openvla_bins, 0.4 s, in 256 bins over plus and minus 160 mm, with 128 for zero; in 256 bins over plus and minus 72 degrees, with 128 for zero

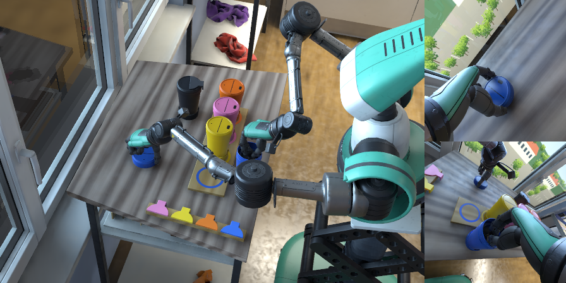R 115 32 1648, -9 63 77, -82 -48 30, 5, tips 16 36 124, 24 58 126, 7 53 125, -10 43 56, -22 42 51. L -212 42 1757, -5 69 72, 83 43 -36, 75, tips 16 -4 125, 24 -93 126, 6 -93 125, -10 -40 64, -21 -40 57. Base. Camera 1333, 5 -69 -72

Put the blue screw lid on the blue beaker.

127 127 127 128 128 128 36 129 123 128 128 132 128 128 132 128 128 128 128 128 128 128 131 92 89 128 128 128 158 128 128 128 128 130 127 128 129 127 128 128 125 128 128 127 128 128 128
